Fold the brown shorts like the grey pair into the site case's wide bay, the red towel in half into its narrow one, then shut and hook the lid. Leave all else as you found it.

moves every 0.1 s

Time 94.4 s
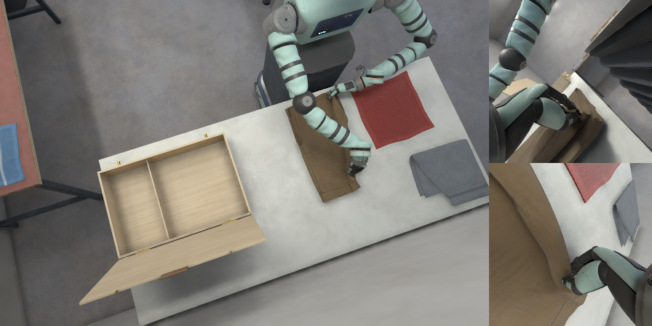C578 R622852314463583459590542505000t514535603i518545604m507549605e560789371 L606851405456588486584547527000t511462602i518455605m501455604e704818458

hold
Rt504530482i498478488m497487494 Lt507471482i498522487m504512494
Rt502518492i498487494m497492496 Lt504483492i499513494m503506497
Rt500499500i499501499m498500499 Lt502503501i499499499m503497500
Rt501492502i501505501m500503500 Lt501510503i499494501m502494501
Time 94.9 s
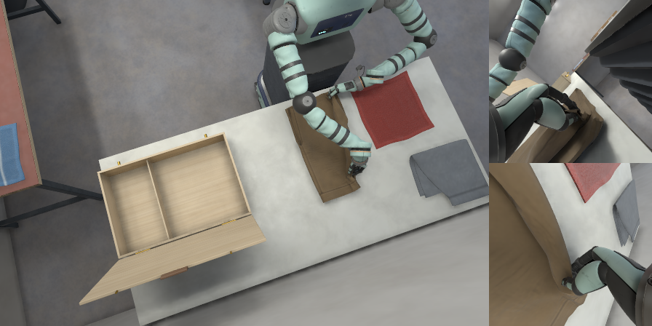C578 R622852314463583459590543505000t512535603i515546604m504548605e560789371 L606851405456588486584547527000t512462602i520455605m502454605e704818458

Rt501491502i502506501 Lt501512503i498493501m502494501
Rt501492502i502505501 Lt501511502i498494501m501496500
Rt500497500i501502500 Lt501504500i499498500
Lm500500499
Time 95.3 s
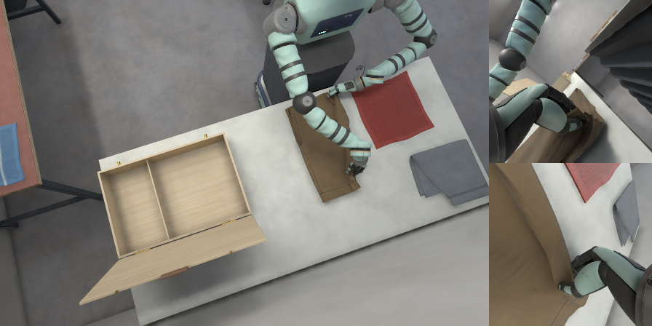C578 R622852314463583459590543505012t513527604i518552605m504551605e560789371 L606851405456588486584547527013t513474605i517448605m504448605e704818458

Rt500497500i500503500m500504500 Lt500502500i501498500m500497500
hold
hold
Rm500501500 Lt500501500i500499500
Rt500496500i500504500m500504500 Lt500504500i500496500m500496500
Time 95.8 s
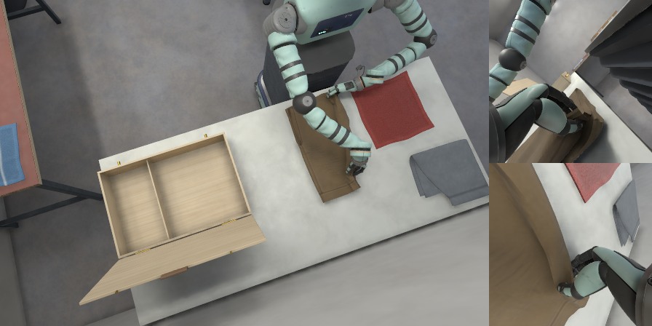C578 R622852314463583459590543505018t513524604i518555605m504555605e561789371 L606851405456588486584547527018t513476605i518446606m504445605e704818458

hold
hold
hold
hold
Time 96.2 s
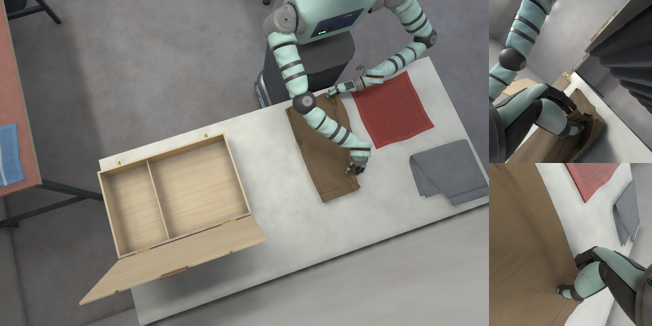C578 R622852314463583459590543505025t513521604i518559605m504559605e560789371 L606851405456588486584547527025t513479605i518442606m504442605e704818458

hold
Rt500498500i500502500m500502500 Lt500502500i500498500m500498500
hold
Rm500501500
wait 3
R504493506499501498500 L505496503
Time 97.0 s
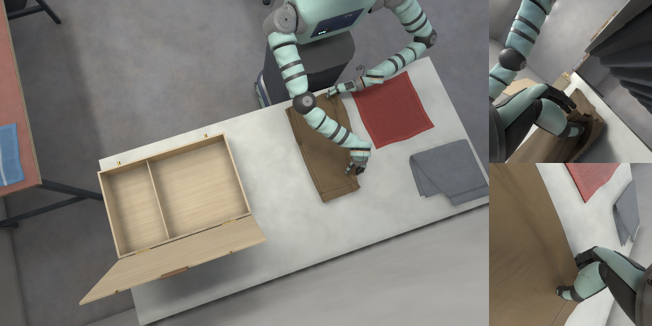C578 R622852314463583459591542505029t512519604i518560605m504560605e560789371 L606851405456588486584547527029t512481605i518440606m504440605e704818458

R509488510499502495500t500499500 L513494506t500501500i500499500
R510483513498504493500 L520491508500499500500
R508479514498505492500t500497500i499502500m500503500 L524488509501498499500t500502500i500498500m500498500
R502476514500507491500e481489492 L523486508502495497500t500503500i500497500m500497500
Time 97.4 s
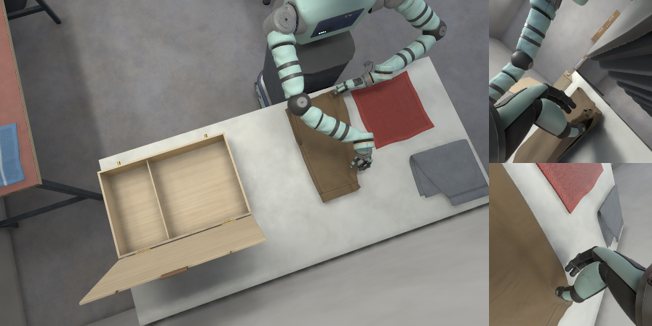C578 R627844319470586459595532497032t512517604i518561605m503562605e555787369 L616847408457589485584545530031t512482605i518439606m504439605e710811463

R495476513503510490500i500502500e477488492 L520486506503492496500t500502500i500499500m500498500
R491476512504511489500t500496500i500504500m500503500 L519484503503491495500t500504500i500496500m500496500
R488476510503512489500t500497500i500502500m500502500 L518482501503491494500t500502500i500499500m500499500
R484476510503512489500t500495500i500505500m500505500 L518481499503490494500t500505500i500495500m500495500
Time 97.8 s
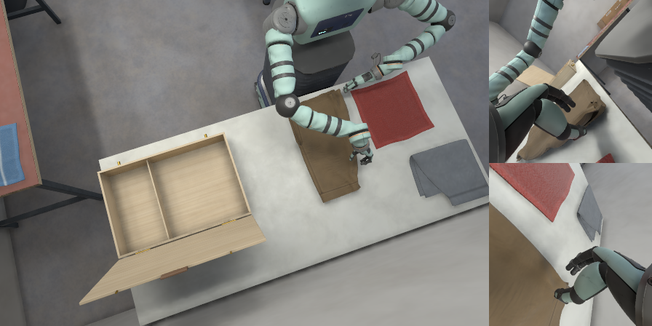C578 R624836324477591466597519484038t512514604i518565605m503565605e543782365 L624841409465592484583538541037t512485605i518436606m504436605e716803469

R480476509503511490500t500498500i500502500m500502500 L517480497503490494500t501502500i499499500m500499500
R475475508504511490500t501495500i500505500m500505500 L515479495503491494500t501506500i499494500m500494500
R470476507504511490500t501498500i500502500m500502500 L513479493502491495500t500502500i500498500m500499500
R471480505503509492500t500495500i500505500m500504500 L509482493502492496500t500505500i500495500m500495500
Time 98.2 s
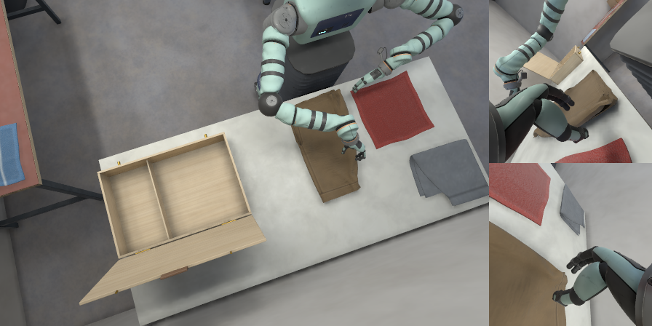C578 R613825328488596474594503466047t513510604i518569605m503569605e527778365 L632832406477596484578529556046t513490605i518431606m504432605e719796470

R477485503502506494500i500503500m500503500 L505486494502495497500
R487492502501503497500t500497500 L502491497501497498500
hold
L500499501
